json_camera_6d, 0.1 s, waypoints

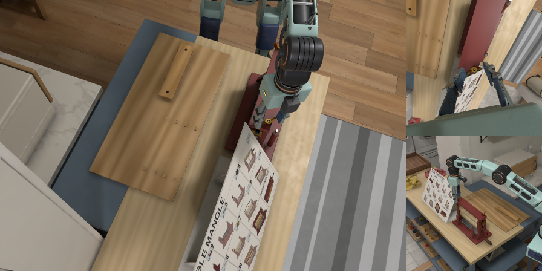R 173 -43 994, -6 41 91, 96 -22 16, 52. Base. Camera 1108, 5 -41 -91
{"arm": {"position": [0.173, -0.043, 0.994], "rotation": [-0.271, -0.886, 0.378, 0.961, -0.223, 0.165], "gripper": 0.052}, "base": [0.000, 0.000, 0.000]}

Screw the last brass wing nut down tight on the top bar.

{"arm": {"position": [0.173, -0.043, 0.995], "rotation": [-0.815, -0.548, 0.189, 0.576, -0.731, 0.365], "gripper": 0.052}, "base": [-0.001, -0.001, 0.000]}
